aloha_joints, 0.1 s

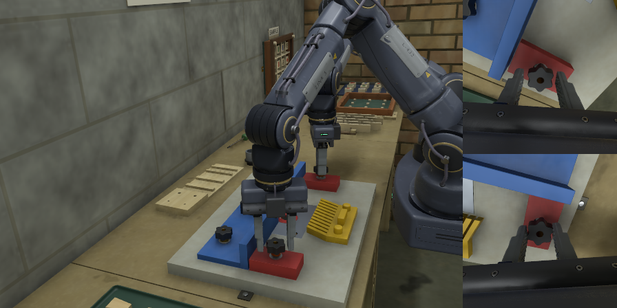R joints -13 59 51 98 -57 72 -111, 354 98 81, 0 0 -100, 32 -95 -1, 34. L joints -19 43 -84 103 38 57 40, 355 469 79, 0 0 -100, -92 -38 0, 44. Torso joints 521. Base. Camera 141 1087 503, 40 -85 -35, -91 -40 -6
[-0.329, 0.743, -1.465, 1.789, 0.662, 1.004, 0.690, 0.40, -0.224, 1.029, 0.884, 1.707, -0.999, 1.263, -1.932, 0.31, 0.521, 0.000, 0.000, 0.000]

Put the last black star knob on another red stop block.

[-0.337, 0.840, -1.558, 1.793, 0.788, 1.073, 1.081, 0.40, -0.223, 1.033, 0.880, 1.708, -1.003, 1.257, -1.929, 0.00, 0.521, 0.000, 0.000, 0.000]
